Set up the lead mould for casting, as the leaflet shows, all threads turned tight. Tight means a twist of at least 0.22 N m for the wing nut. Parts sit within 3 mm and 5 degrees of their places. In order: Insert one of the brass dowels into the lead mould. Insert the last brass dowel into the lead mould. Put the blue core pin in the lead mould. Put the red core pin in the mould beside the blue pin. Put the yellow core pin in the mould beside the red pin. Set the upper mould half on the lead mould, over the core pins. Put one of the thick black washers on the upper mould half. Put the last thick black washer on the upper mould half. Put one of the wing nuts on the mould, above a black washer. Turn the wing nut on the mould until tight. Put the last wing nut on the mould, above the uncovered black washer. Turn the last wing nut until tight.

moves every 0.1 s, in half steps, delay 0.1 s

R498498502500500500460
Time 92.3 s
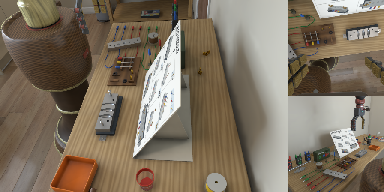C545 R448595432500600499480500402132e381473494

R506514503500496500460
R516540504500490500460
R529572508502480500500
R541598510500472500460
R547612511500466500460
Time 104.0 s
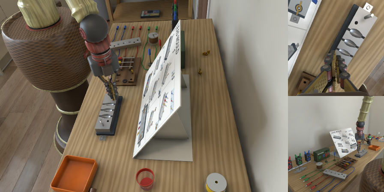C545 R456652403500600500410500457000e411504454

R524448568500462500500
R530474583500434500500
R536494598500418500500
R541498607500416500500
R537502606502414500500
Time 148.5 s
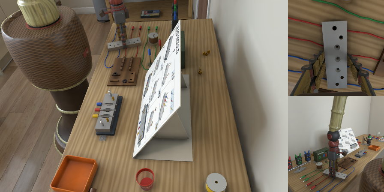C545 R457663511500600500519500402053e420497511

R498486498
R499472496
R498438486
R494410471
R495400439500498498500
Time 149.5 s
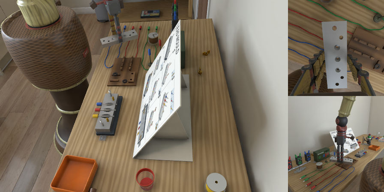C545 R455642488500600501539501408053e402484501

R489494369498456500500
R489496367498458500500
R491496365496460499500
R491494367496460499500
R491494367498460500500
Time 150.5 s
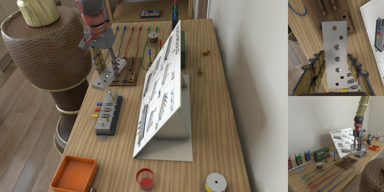C545 R452641418500600501593501464053e404494465

R491500381496452497500
R491504396498476500500
R493510422498492500500
R497512451
R499508480
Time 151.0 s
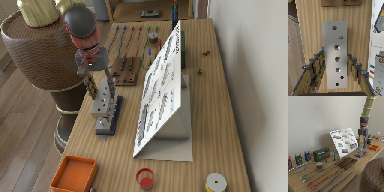C545 R450644392500600501600500491053e405502452

hold
hold
R498494502
hold
hold
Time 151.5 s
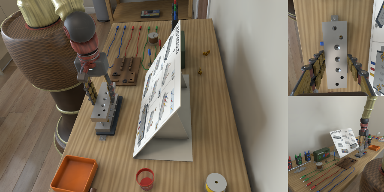C545 R450645390500600500600500492053e405502451

hold
R499492506
hold
hold
hold
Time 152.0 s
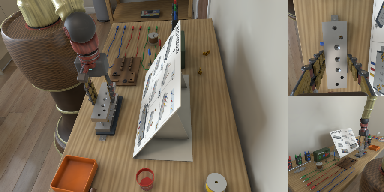C545 R450645391500600500600500492053e405502451

hold
R498496502
R498500500
R498504502
R498504502
R498504502
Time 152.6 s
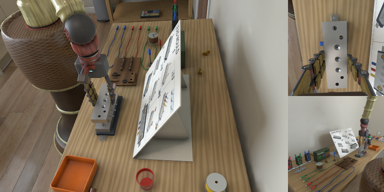C545 R450647390500600500600500492053e406503451

R498504502
R497506504
R497506504
R498506502
R500504502
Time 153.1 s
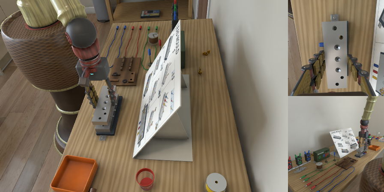C545 R450650390500600500600500492053e407505449

R500504502
R500504502
R497506504
R497506504
R497506504
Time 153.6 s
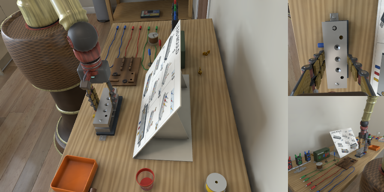C545 R450653390500600500600500491053e407506449

R498506502
R498506502
R498506502
R497502504
R497500504
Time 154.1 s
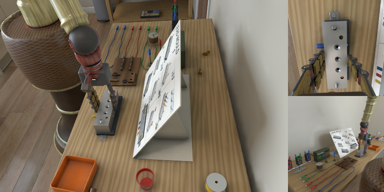C545 R450655390500600499600500491053e408508448

hold
hold
hold
R498494502500500500500
hold
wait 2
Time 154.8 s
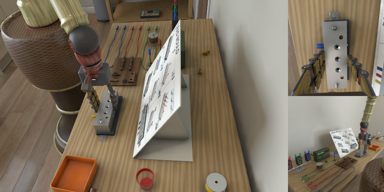C545 R450655390500600499600500491053e408508448

hold
hold
hold
hold
R497496504500500500511
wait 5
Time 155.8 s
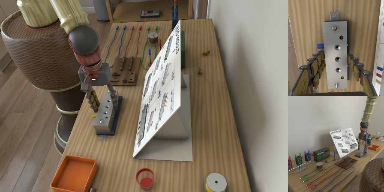C545 R450655390500600499600500491063e408508448

hold
hold
R500484502
R499468508
R499452532
R499446563500504500464
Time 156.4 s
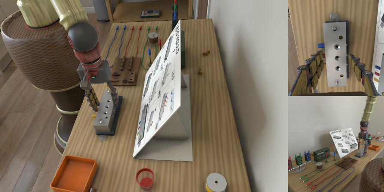C545 R450651392500600500600500491064e407504451

R499456575500530500500
R499474573502560500500
R500490571502580500500
R501492573502586500500
R500492585500590500500
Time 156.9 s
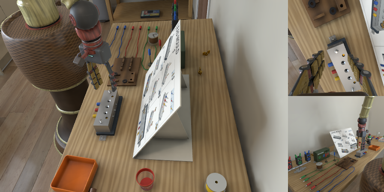C545 R450645411500600500583500444052e405496462

R500494595500590500500
R498498597500590500500
R499500587502590500500
R499502575502590500500
R500504567502586500500
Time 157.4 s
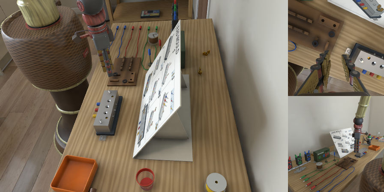C545 R451645431500600499527499404028e404492472

R500512571502562500500
R499520577502534500500
R499528563500514500500
R499526536
R498516514
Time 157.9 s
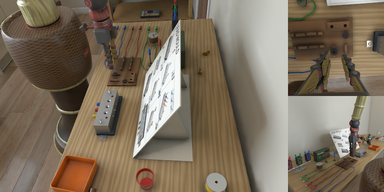C545 R451650448500600499488499401028e407492479

R497506504
hold
hold
hold
R498514500
R498532500
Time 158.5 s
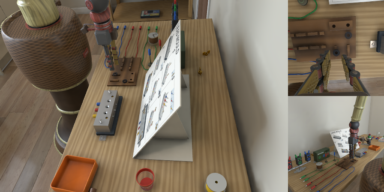C545 R451652448500600500488500401028e408493478

R498538500
R500532500
R498524500
R496522501500500500489
R498512502
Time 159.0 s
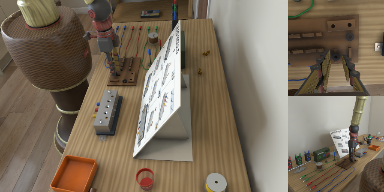C545 R451660448500600500488500401028e412498475

hold
R500498502
hold
hold
hold
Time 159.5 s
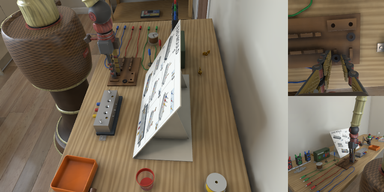C545 R451662448500600500488500401021e413499474

hold
R500496500500500500496
hold
hold
R498498502
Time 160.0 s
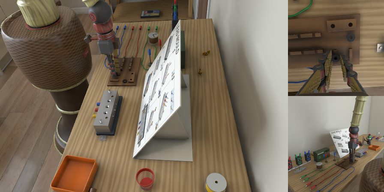C545 R451662448500600500488500401020e413499474

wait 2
R498482502
R498462498
R498436484
R495422465
R496426433
